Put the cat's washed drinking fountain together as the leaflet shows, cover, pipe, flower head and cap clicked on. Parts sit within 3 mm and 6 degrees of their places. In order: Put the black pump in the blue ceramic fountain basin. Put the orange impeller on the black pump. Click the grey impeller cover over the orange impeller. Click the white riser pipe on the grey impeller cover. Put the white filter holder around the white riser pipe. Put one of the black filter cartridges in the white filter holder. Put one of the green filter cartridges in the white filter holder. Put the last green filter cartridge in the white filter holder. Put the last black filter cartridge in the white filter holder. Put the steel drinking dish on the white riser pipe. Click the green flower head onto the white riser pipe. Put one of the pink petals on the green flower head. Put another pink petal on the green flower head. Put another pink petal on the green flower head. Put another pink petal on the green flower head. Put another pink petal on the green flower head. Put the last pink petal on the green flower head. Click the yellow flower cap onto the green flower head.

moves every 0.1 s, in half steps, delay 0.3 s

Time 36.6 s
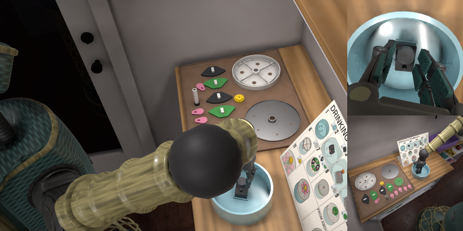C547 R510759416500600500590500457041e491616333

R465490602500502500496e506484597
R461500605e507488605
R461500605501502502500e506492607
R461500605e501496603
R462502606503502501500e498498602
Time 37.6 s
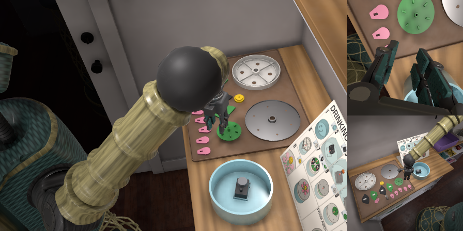C547 R493746463500600500589500454034e487607375

R461500605501502502500
R461500605501504502497
R464502605503502501496e480522585
R465504600502502499500e481526580
R467506591
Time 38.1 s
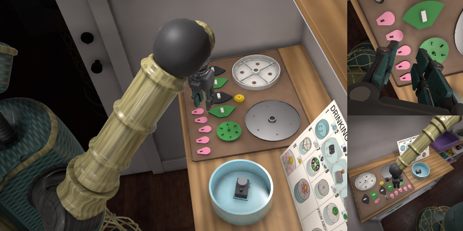C547 R483746492500600499588499453034e483611400

R477508568
R488510539
R495508515
hold
hold
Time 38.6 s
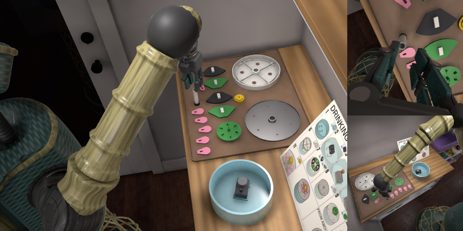C547 R475747517500600499587499451030e477617421

hold
R500512500
R500528500
R500544500
R502550499e514526517
